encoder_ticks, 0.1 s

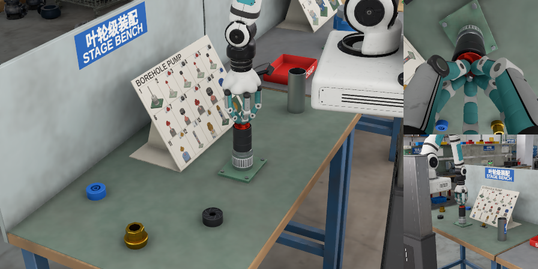R joints 1 27 140 0 12 -87, 383 -7 172, 0 0 -100, 7 100 0, 10, tips 0 -15 147, 13 -4 147, 6 10 147, -7 10 146, -13 -4 147. Torso joints 867. Base. Camera 9 1422 951, 29 -82 -49, -95 -30 -5
2063,2358,3645,2053,2187,1053,10,0,-15,147,13,-4,147,6,10,147,-7,10,146,-13,-4,147,867,0,0,2048

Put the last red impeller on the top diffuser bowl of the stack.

2063,2360,3645,2053,2185,1053,0,0,-6,142,1,-1,140,-2,0,139,-1,0,140,-1,0,139,867,0,0,2048
